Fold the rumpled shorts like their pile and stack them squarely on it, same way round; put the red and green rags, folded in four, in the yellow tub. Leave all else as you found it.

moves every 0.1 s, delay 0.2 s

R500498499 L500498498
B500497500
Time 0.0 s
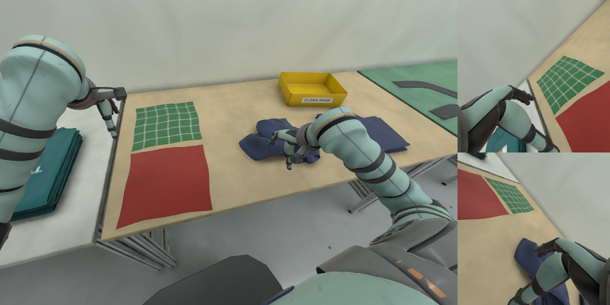C550 R544603333500600500462500592081t513490603i518589604m503590605e611595285 L430579338500600500538500408080t513510603i518411604m503410605e402578267 E477545

B499490498
R501499499 L501499499 B498481496
L504498500 B498471495
B498462494
B497455492
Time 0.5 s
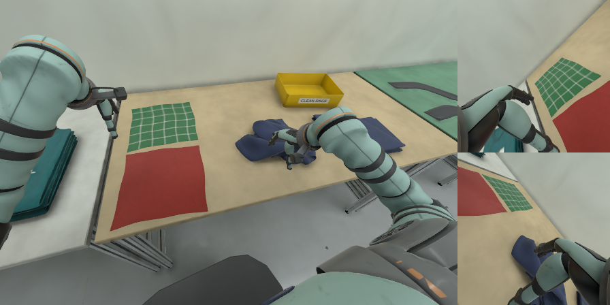C550 R544602334501600500462500592081t513490603i518589604m503590605e613595285 L431579338501600500538500408080t513510603i518411604m503410605e404578268 E477545

B496448490
B495442490
B495438489
B495435488
B494433488
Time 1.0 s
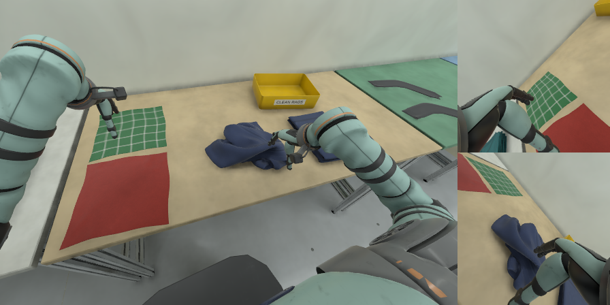C550 R544602333500600500462500592081t513490603i518589604m503590605e612595285 L430579338500600500538500408080t513510603i518411604m503410605e403578268 E477545

B494433488
B495435489
B495438489
B496442489
B496448491
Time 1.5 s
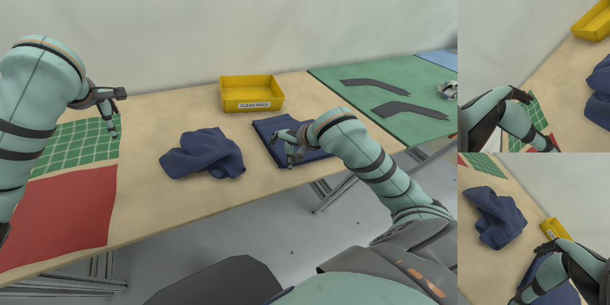C550 R543603333500600500462500592081t513490603i518589604m503590605e611595284 L430579338500600500538500408080t513510603i518411604m503410605e401578267 E477545

B496455492
B497462493
B498471495
B499481497
B499490498
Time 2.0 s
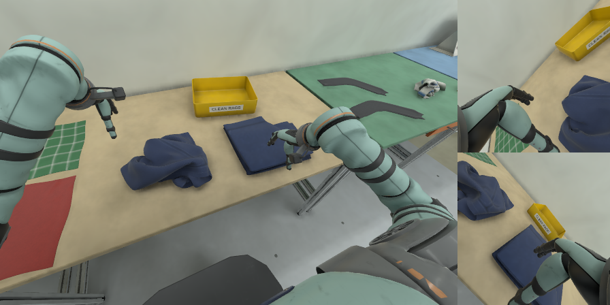C550 R543603333500600500462500592081t513490603i518589604m503590605e610595285 L429579338500600500538500408080t513510603i518411604m503410605e400578267 E477545

hold
hold
R499498498
hold
hold
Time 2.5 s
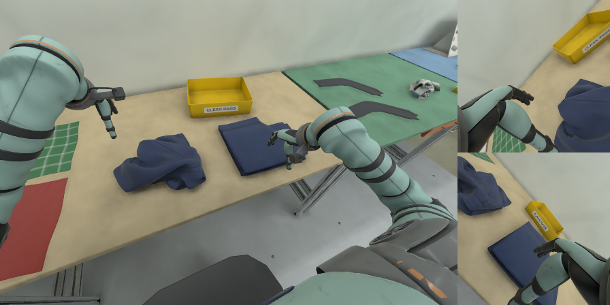C550 R544602333500600500462500592081t513490603i518589604m503590605e612595285 L430579338500600500538500408080t513510603i518411604m503410605e403578268 E477545

hold
hold
hold
E503501
E517506
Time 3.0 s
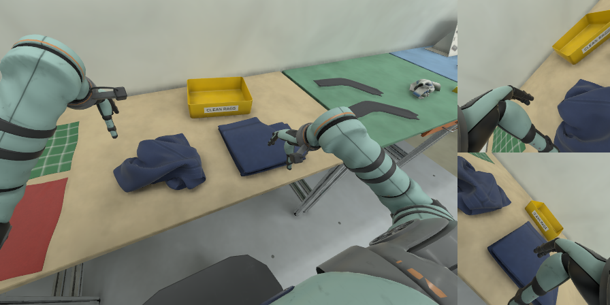C550 R544603333500600500462500592081t513490603i518589604m503590605e611595285 L430579338500600500538500408080t513510603i518411604m503410605e402578267 E477545

E537513
E547517
E538513
hold
hold
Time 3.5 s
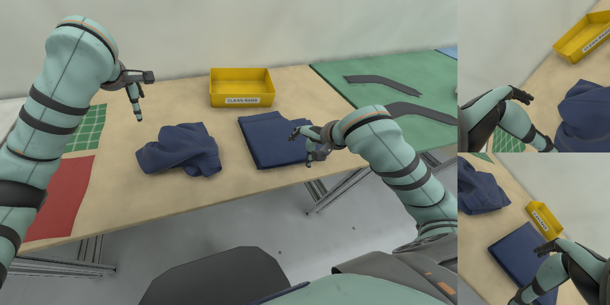C554 R560601326500600500477500597081t513490603i518589604m503590605e619594266 L449578349500600500523500403080t513510603i518411604m503410605e410577284 E487548

hold
hold
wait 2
L502504494502500500500t500499500i500501500m500502500
L504510489504500501500t500493501i500507501m500507500
L506516483506500501500t500488501i500512501m500512500
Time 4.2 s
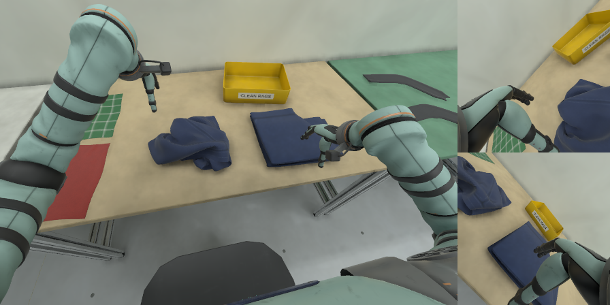C554 R563601324500600500480500598081t513490603i518589604m503590605e620594263 L452578350500600500520500402080t513510603i518411604m503411605e411578286 E488549

L509522479507500501500t500485501i500514501m500512500
L511528475509500502500t500488500i500512500m500512500
L512531473510500502500t500489500i500511500m500512500
L512531472510500502500t500496500i500502500m500502500
L512532472510500502500t501484498i500509499m500505499
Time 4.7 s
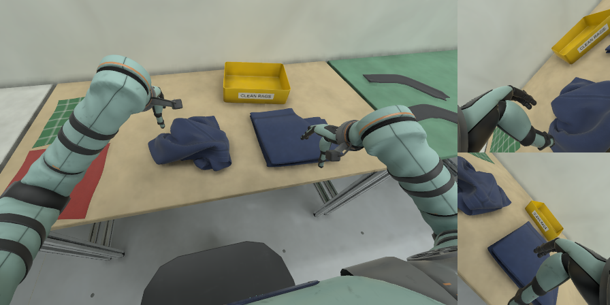C554 R563601324500600500480500598081t513490603i518589604m503590605e620594263 L457591340497599515520515403053t513493605i518429606m504427605e409592277 E488549

L512532472510500502500t500497500i500503500m500504500
L512532472509501502500t500489499i500508499m500506500
L511529475509500502500t499504500i500498500m500502500
L510525478508500501500i500498500e496510484
L508519483506500501500m500499500e496506489
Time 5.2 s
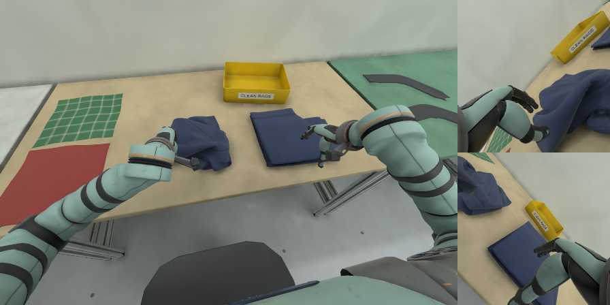C554 R563601324500600500480500598081t513490603i518589604m503590605e620594263 L464609326493594534518534408032t513481604i518438605m504435605e407604263 E488549

L505513488504500501500
L502507493
hold
hold
hold
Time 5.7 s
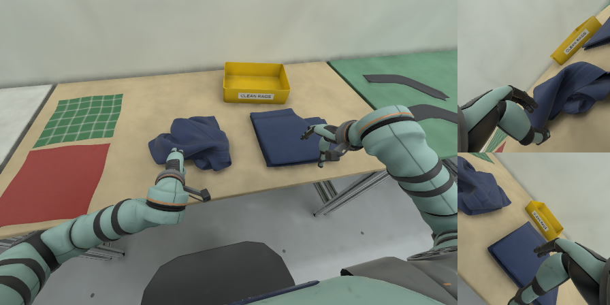C554 R563601324500600500480500598081t513490603i518589604m503590605e620594263 L467617320492591542518542411039t512487604i518435605m504434605e406607260 E488549

hold
hold
L499497499
hold
L499498498
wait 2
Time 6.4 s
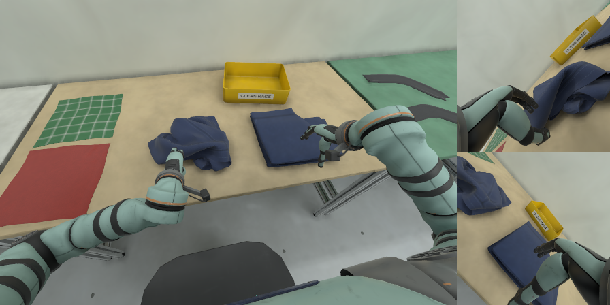C554 R563601324500600500480500598081t513490603i518589604m503590605e620594263 L467617320492591541518542411039t512487604i518435605m504434605e406607259 E488549

L500503502t500498500i500502500m500502500
L499507505t501494500i500504500
L499511507t500499500i500501500
L499514509499500500500t500493500i500504500m500502500
L499515511498500499500t500502500i500499500m500500501e497493507
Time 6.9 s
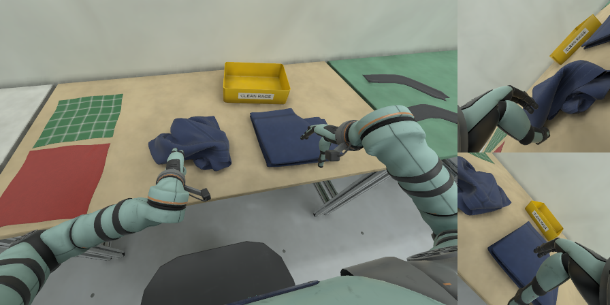C554 R563601324500600500480500598081t513490603i518589604m503590605e620594263 L467619321492591541518542411034t513484604i518437605m504436605e405606260 E488549

L499515512
L498511512499500499500
L497508511498500500500m500500499
L497504511497500499500
L497502512496500499500
